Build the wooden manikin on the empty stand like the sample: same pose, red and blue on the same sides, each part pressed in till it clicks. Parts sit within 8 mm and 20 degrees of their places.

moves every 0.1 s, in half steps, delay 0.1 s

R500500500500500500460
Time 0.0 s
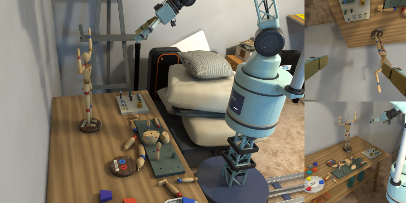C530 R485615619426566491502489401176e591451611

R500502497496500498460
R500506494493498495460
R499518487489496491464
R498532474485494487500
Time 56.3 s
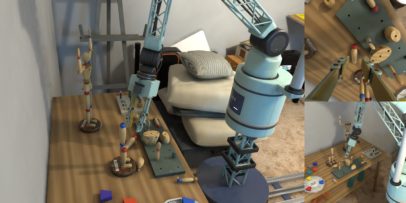C530 R491696525483595474585501448045e531499552

R491532502487484504500
R497520497493490504500
hold
hold
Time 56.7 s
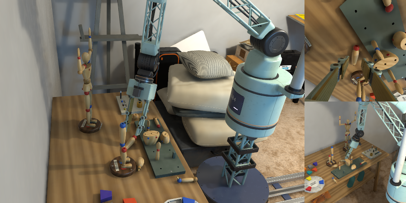C530 R489702525484592465591500457045e523508559

hold
R497518497
R495534494
R493546490
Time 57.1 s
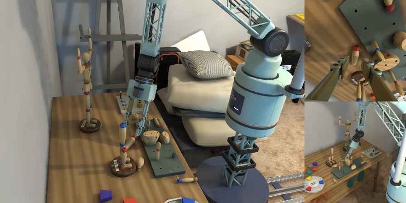C530 R489704525483592465590500457045e522509559

R496546490
R495542491
R496536493
R497520494
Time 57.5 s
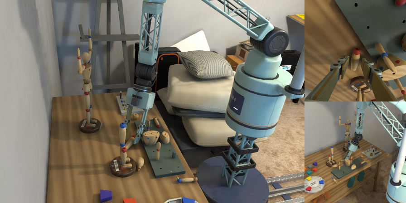C530 R488714523484592465590500457045e517518556

hold
hold
hold
R500500500500500500460
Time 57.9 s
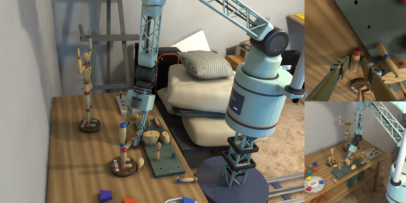C530 R488716523483592465590500457045e516521555

R500500500500500500460
R500500500500500500460
R500500500500500500460
R500500500500500500469
hold
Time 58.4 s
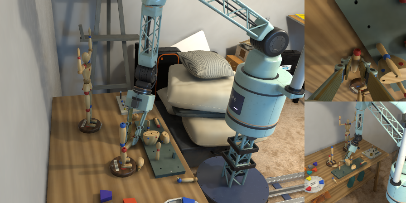C530 R488716523483592465590500457027e516521555

hold
hold
R500482500
R500460500
R504436499500500503500
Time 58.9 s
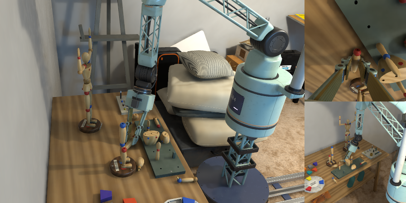C530 R487714522483592465590500457026e516519556

R506420495498498504500
R510406493498498507500
R510398491498498507500
R513396488498498507500
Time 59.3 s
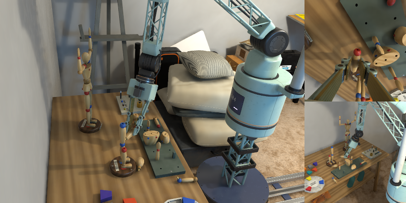C530 R489697522479591465590504457026e526504557

R513394488497496508500
R512394489498494510500
R512394489502490511500
R512396486508488512500
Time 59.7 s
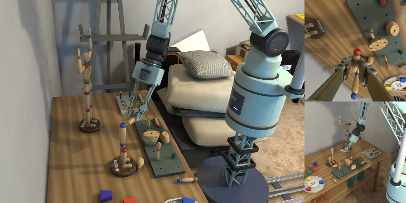C530 R491674519474589463591510459026e543485559

R513396485509488513500
R512394484511486515500
R512394484512484516500
R512396481515484516500
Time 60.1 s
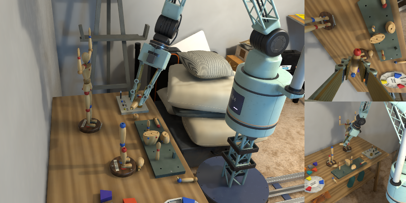C530 R494651516467588466592522469026e564467559

R512398478516484518500
R510400475519482518500
R510402472520480519500
R507416469523480519500
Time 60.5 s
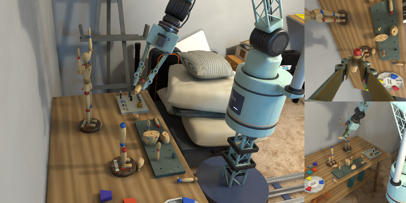C530 R497629512460587472592537485026e587454560

R504428466525480518500
R500448465528482515500
R500462465529482514500
R492476461529482514500
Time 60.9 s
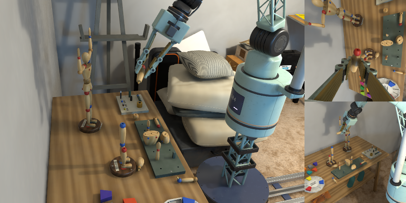C530 R499613505452586483587549507026e602448558

R496496466531484510500
R492510464531486510500
R493524466532486508500
R489536464532486508500
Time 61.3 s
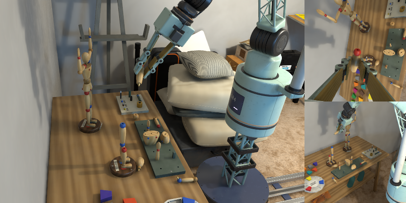C530 R497611498447585496580552529026e603450549

R490546466534486507500
R489554467534486507500
R489558467534486507500
R487564468534488507500
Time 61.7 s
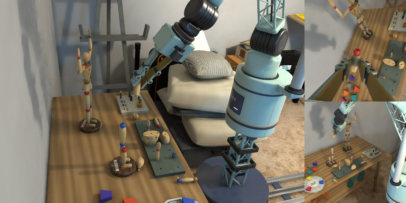C530 R495620490442581511574546550026e595459532

R487572468534488507500
R487576468535488509500
R486578470535488509500
R487582471535488509500
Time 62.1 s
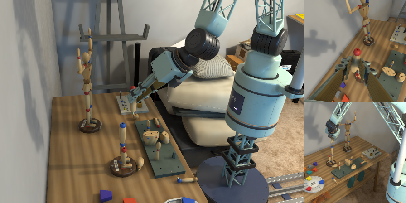C530 R492635483437574526567533567026e587474510

R486584473534488510500
R486584473534488510500
R488582475534488510500
R491578478532486511500
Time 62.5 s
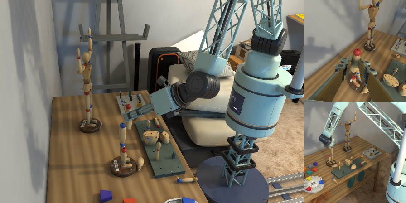C530 R489653477431561539560517578026e579497488

R491570481529486511500
R492554488524490508500
R496534496518494508500
R500516500
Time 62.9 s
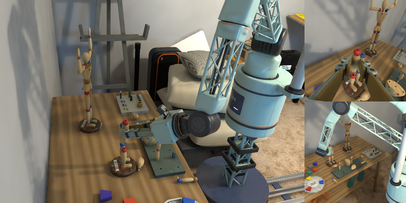C530 R487668473424547545552502585026e576519472

hold
R501500501499498499500
hold
hold
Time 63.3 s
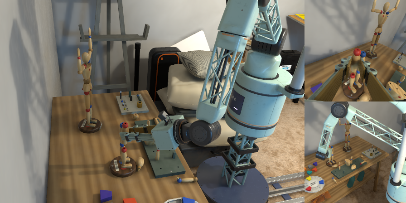C530 R487670473422543545551501586026e575523469

R497506500503502500500
R497512500504502499500
R497516500504500499500
R499516501
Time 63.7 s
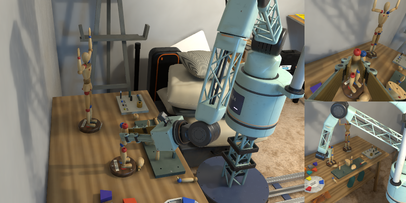C530 R486671473423543547551499586026e575524469

R500516500
R500516500
R500516500
R500518500
